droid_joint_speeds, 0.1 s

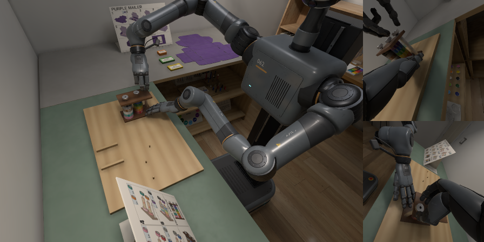R joints 100 98 -103 105 140 -59 -64, 516 -327 154, 1 -1 -100, 28 96 0, 30, tips 17 24 123, 26 70 124, 6 70 124, -13 40 66. L joints 58 14 -78 101 25 -65 56, 446 -219 6, 4 -4 -100, -69 72 -6, 28, tips 58 -103 74, 33 -143 96, 6 -153 101, -22 -144 97. Torso joints 573. Base. Camera 707 388 660, -34 -62 -71, -90 44 5

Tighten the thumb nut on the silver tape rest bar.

[0.07, -0.83, -0.09, -0.95, 0.36, -1.39, -1.91, 0.70, 0.000, 0.000, 0.000, 0.000, 0.000, 0.000, 0.000, 0.000, 0.000, 0.000, 0.000, 0.000, 0.00, 0.01, 0.00, 0.02, -0.01, 0.00, 0.00, 0.87, 0.000, 0.000, 0.000, 0.000, 0.000, 0.000, 0.000, 0.000, 0.000, 0.000, 0.000, 0.000, 0.001, 0.000, 0.000, 0.00]
